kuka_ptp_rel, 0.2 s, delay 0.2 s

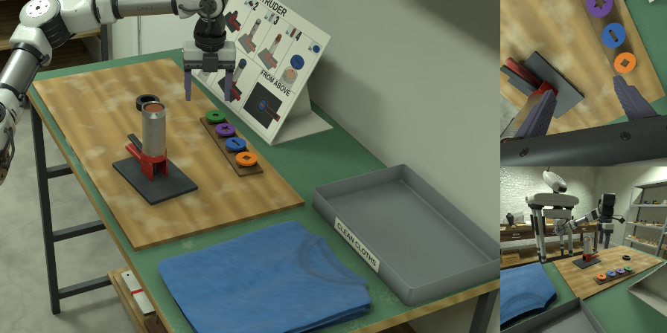R joints -53 113 80 87 -113 -101 75, 760 54 191, -1 0 -100, 93 -38 -1, 75. Torso joints 585. Base. Camera 16 -1395 1087, 43 72 -55, 88 -48 5

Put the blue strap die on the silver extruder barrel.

PTP_REL {A1 3.25, A2 -2.56, A3 3.43, A4 -4.54, A5 2.46, A6 2.24, A7 -2.69}
SET_torso({t1 -0.8})
